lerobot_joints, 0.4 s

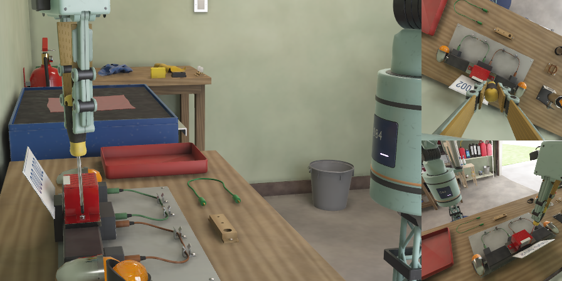R joints -25 52 69 0 60 7, 904 408 238, 0 -1 -100, -31 95 0, 32. Torso joints 265. Camera 909 1420 434, -21 -95 -23, -98 22 0
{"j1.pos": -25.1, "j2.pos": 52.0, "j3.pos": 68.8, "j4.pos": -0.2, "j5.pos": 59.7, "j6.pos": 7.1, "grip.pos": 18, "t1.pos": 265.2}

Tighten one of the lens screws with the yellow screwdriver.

{"j1.pos": -25.1, "j2.pos": 52.0, "j3.pos": 68.7, "j4.pos": -0.4, "j5.pos": 59.5, "j6.pos": -31.1, "grip.pos": 0, "t1.pos": 265.2}
